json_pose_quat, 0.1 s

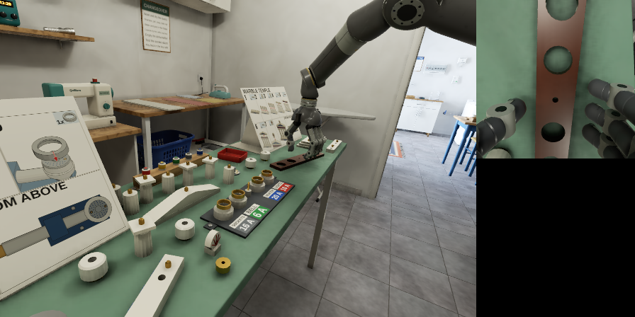R 700 0 50, 0 0 -100, -100 -1 0, 70, tips 0 -47 176, 30 46 178, 0 46 178, -30 46 178. Base. Camera 189 841 340, 68 -65 -34, -67 -74 7
{"arm": {"position": [0.700, 0.000, 0.050], "rotation": [0.000, 0.709, -0.705, 0.000], "gripper": 0.070, "thumb": [0.000, -0.047, 0.176], "index": [0.030, 0.046, 0.178], "middle": [0.000, 0.046, 0.178], "ring": [-0.030, 0.046, 0.178]}, "base": [0.000, 0.000, 0.000]}

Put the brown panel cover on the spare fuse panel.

{"arm": {"position": [0.699, -0.001, 0.039], "rotation": [-0.001, 0.709, -0.705, 0.001], "thumb": [0.000, -0.048, 0.176]}}
